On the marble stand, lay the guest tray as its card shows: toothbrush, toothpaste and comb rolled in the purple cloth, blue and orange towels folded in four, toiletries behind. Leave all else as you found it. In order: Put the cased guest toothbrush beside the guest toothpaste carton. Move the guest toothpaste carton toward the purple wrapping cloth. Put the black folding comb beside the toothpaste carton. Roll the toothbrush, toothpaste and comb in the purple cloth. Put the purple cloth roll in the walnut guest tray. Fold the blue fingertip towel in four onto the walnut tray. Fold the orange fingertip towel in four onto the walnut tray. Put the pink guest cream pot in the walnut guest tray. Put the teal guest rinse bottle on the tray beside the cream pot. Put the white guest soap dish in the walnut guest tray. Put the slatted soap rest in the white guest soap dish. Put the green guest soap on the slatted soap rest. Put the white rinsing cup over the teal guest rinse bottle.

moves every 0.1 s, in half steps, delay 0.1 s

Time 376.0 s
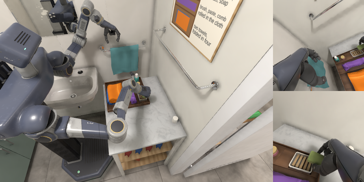C547 R513687417496595530599500515021t515523624i515571625m506546562r490542556l478542551e476638320 L457609473504600492408500461056t515489625i524418625m507418625r490459566l479461559e388618492

R485528530503490500500
R491536520501494502500
R496534511500496500500
R497526505
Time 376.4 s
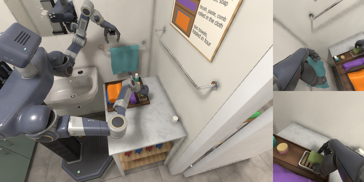C547 R510694424493595530598500522021t515523624i515571625m506546562r490542556l478542551e475642324 L457609473504600492408500461056t515489625i524418625m507418625r490459566l479461559e388618492

hold
hold
hold
hold
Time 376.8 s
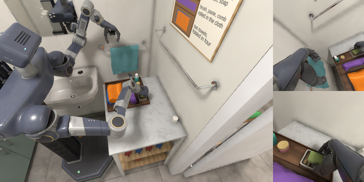C547 R510696424493595530597500522021t515523624i515571625m506546562r490542556l478542551e475643324 L457609473504600492408500461056t515489625i524418625m507418625r490459566l479461559e388618492

R499500498
R499502498
R499506498
R497506497
R497508497
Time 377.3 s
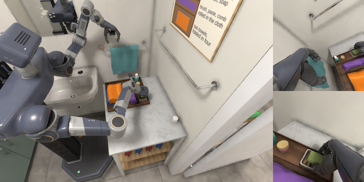C547 R510698424493595530597500522021t515523624i515571625m506546562r490542556l478542551e475644324 L457609473504600492408500461056t515489625i524418625m507418625r490459566l479461559e388618492

R499508498
R500508497
R499506498
R499504498
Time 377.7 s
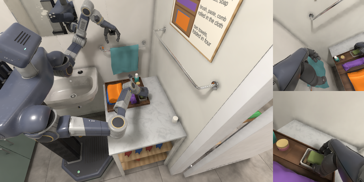C547 R510700424493595530597500522021t515523624i515571625m506546562r490542556l478542551e474645325 L457609473504600492408500461056t515489625i524418625m507418625r490459566l479461559e388618492

R499504498t502509499r500501500
hold
hold
R497498497
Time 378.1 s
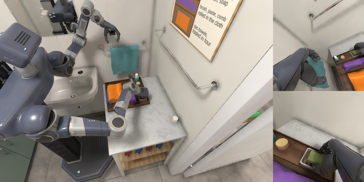C547 R510700424493595530597500522021t516523624i515571625m506546562r490543556l478542550e474646325 L457609473504600492408500461056t515489625i524418625m507418625r490459566l479461559e388618492

hold
hold
Rt500506499i500494499
Rt500501500i500499500
Rt500499500i500501500
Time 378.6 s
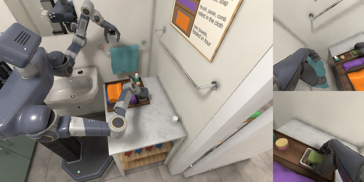C547 R510700424493595530597500522021t516523624i515571625m506546562r490543556l478542550e474646325 L457609473504600492408500461056t515489625i524418625m507418625r490459566l479461559e388618492

Rt500497500i500502500
Rt500496500i500503500
hold
Rt500496500
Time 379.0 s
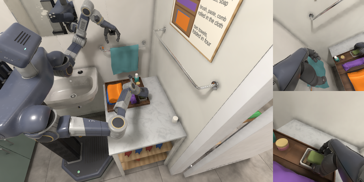C547 R510700424493595530597500522023t516522624i515573625m506546562r490543556l478542550e474646325 L457609473504600492408500461056t515489625i524418625m507418625r490459566l479461559e388618492

Rt500496500
Rt500495500i501503500
hold
Rt500495501
Rt500494501i500503500
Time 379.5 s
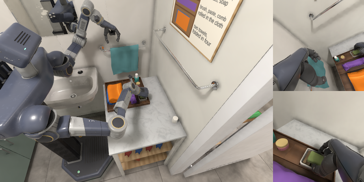C547 R510700424493595530597500522025t516520624i516575625m506546562r490543556l478542550e474645324 L457609473504600492408500461056t515489625i524418625m507418625r490459566l479461559e388618492

hold
Ri499499500
hold
R496498498t499495500i500498500
R496492498
R496482498t499494500e503486500
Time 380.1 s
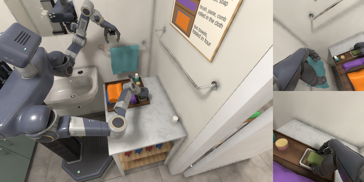C547 R510700424493595530597500522027t516518624i515575625m506546562r490543556l478542550e474645324 L457609473504600492408500461056t515489625i524418625m507418625r490459566l479461559e388618492

R500472497t500499500m500499503r500498502l500499502
R500466497t500502500i500501500m500499506r500497504l500499503
R499464498t500503500r500498506l501498506
R499464498i499501500m500500506l500500504
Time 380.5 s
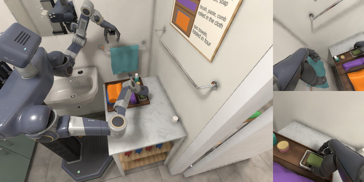C547 R510694424493595530597500522029t516516624i516575625m506544566r490541559l478541553e475642324 L457609473504600492408500461056t515489625i524418625m507418625r490459566l479461559e388618492

R500472497m500500506r500500503l500500502
R499482498m500499505r500500502l500500502
R499490498m500499503r500500502
Rr500500502
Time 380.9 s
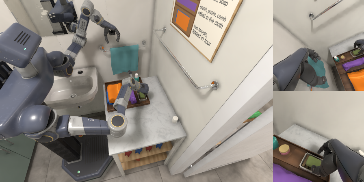C547 R510689424493595530597500522028t516517624i515576625m506544573r490540563l478540557e475640324 L457609473504600492408500461056t515489625i524418625m507418625r490459566l479461559e388618492

Rr500500502l500500502
Rr500500502
R501496494t499494500i500507500l501500501
R507492484502504499500
R516486472503506497500i500505500l501499501e502494478
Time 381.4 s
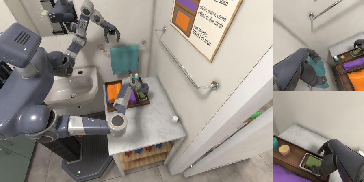C547 R511689424494595530598500522032t515515624i515579625m506543574r490540566l478540559e476640323 L457609473504600492408500461056t515489625i524418625m507418625r490459566l479461559e388618492

R523482458503510497500t500498500e503488469
R530480448503512497500e503490462
R538480441506514498500e500498456
R542480438506518495500e499496454
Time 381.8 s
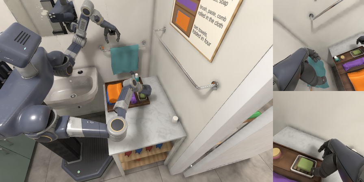C547 R517685415498594533599497514036t515511624i515582625m506543574r490540566l479539560e476638314 L457609473504600492408500461056t515489625i524418625m507418625r490459566l479461559e388618492

R544482436506518495500
R544486436505518496500
R543490439505520496500
R545492441505520493500e495500468
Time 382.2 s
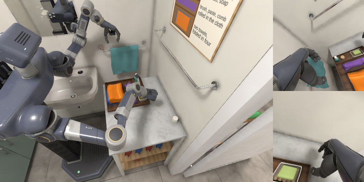C547 R527682401506593537600494500037t515511624i515582625m506543574r490540566l479539560e475638305 L457609473504600492408500461056t515489625i524418625m507418625r490459566l479461559e388618492

R546494440505520493500
R546496440505522493500
R546500442505522493500
R547504444505522491500e496508485
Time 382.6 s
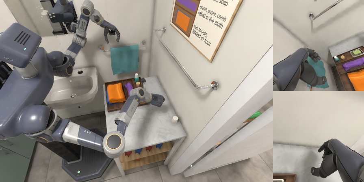C547 R538681389516591539598489484037t515511624i515582625m506543574r490540566l479539560e474640299 L457609473504600492408500461056t515489625i524418625m507418625r490459566l479461559e388618492

R548508445505524491500e496508488
R548512445505524491500e495512491
R550516447505524491500e495516494
R550520447505524491500e498520504
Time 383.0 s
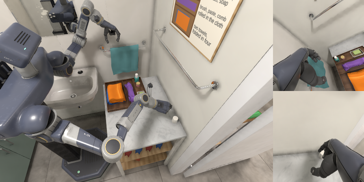C547 R550683377529588538593484466037t515511624i515582625m506543574r490540566l479539560e473642296 L457609473504600492408500461056t515489625i524418625m507418625r490459566l479461559e388618492

R546520452504524492500e498518507
R540518460504520492500e500514510
R530516471502516493500
R519510479501512494500
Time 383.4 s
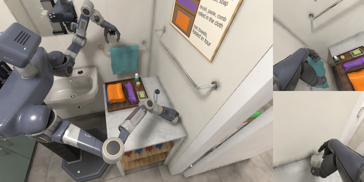C547 R560687368540585535585480451037t515511624i515582625m506543574r490540566l479539560e472645298 L457609473504600492408500461056t515489625i524418625m507418625r490459566l479461559e388618492

R507504489
R500500497502502499500
hold
hold
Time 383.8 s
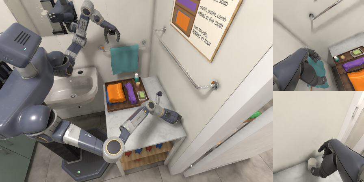C547 R562688366543584534583479448037t515511624i515582625m506543574r490540566l479539560e472646298 L457609473504600492408500461056t515489625i524418625m507418625r490459566l479461559e388618492

R502506499
R506512498
R510520500
R513524500
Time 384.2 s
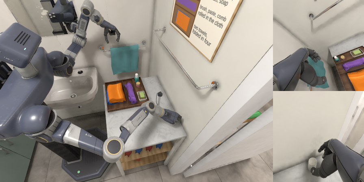C547 R563690366543584534583479448037t515511624i515582625m506543574r490540566l479539560e472647300 L457609473504600492408500461056t515489625i524418625m507418625r490459566l479461559e388618492

R511530501
R508534501
R507534502
R504530505e499510518
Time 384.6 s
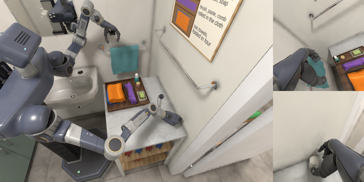C547 R566698367543584534583479448037t515511624i515582625m506543574r490540566l479539560e472651303 L457609473504600492408500461056t515489625i524418625m507418625r490459566l479461559e388618492

R500522503e501504514
R498516501
hold
hold
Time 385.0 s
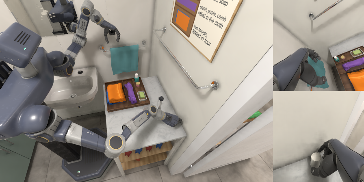C547 R567703368543584534583479448037t515511624i515582625m506543574r490540566l479539560e472652305 L457609473504600492408500461056t515489625i524418625m507418625r490459566l479461559e388618492

R499498498
hold
Rt500505500i500496500
Rt500513500i500488500
Ri500488500
Rt500511500i500489500
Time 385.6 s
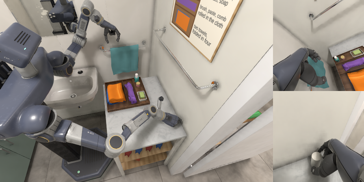C547 R567703368543584534583479448025t515519624i515575625m506543574r490540566l479539560e472652305 L457609473504600492408500461056t515489625i524418625m507418625r490459566l479461559e388618492

Rt501501500i501497500l500500499
Rt500504499i501494499m500500498r500500497l500500498
Rm500500497l501500497
Rt500508498i500492498m500500497r500500497
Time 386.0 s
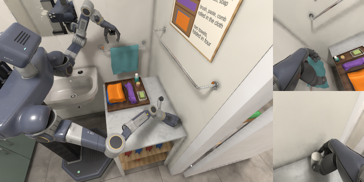C547 R567703368543584534583479448020t515522624i515570625m507543573r490540565l479539559e472652305 L457609473504600492408500461056t515489625i524418625m507418625r490459566l479461559e388618492

Ri501492499m500500497r500500497l501501497
Rt501508499m500500497r500500497
Rm500500497r500500497l500500498
R497496497i501492498m500500497r500500497l500500498
